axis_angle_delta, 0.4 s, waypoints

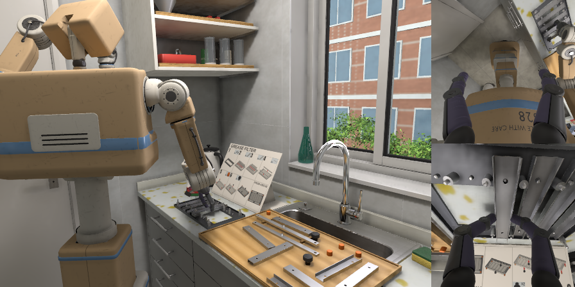R 379 -364 28, 17 -26 -95, 83 56 0, 23, tips 0 -20 146, 0 20 146. L 284 14 504, 0 0 -100, 0 -100 0, 126, tips 0 75 146, 0 -74 147. Base. Camera -894 -419 552, 99 1 -17, 0 -100 -4

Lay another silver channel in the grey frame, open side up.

right position: -0.1 0.0 -1.0; gripper: 0.8; thumb: 0.0 2.3 -1.0; index: 0.0 -3.4 -1.7
left position: -0.1 0.0 0.0; rotation: -0.70 -0.71 -0.03 0.1
